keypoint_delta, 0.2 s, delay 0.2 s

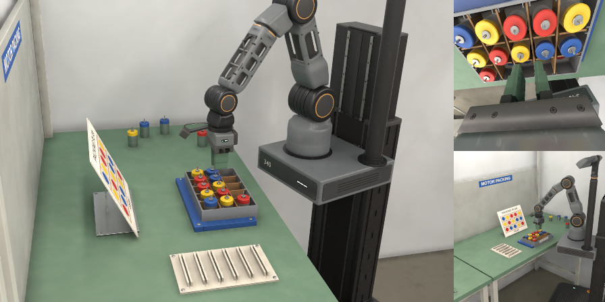R -1 650 1423, 1 100 0, -28 1 96, 18. Base. Camera 770, 1 40 92, 100 -3 0

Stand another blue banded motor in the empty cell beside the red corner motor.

R448500585499501503497500502 B500500500
